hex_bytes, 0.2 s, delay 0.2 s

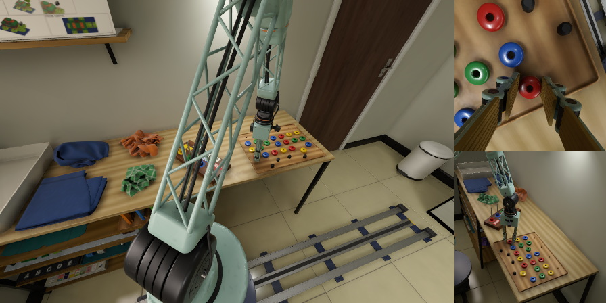R 178 695 690, 0 100 0, -30 0 -95, 38. Base. Head -108 44. Camera 727, 0 69 72, 100 0 0

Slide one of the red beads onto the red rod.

7E5815730800800800FF6800800800800800
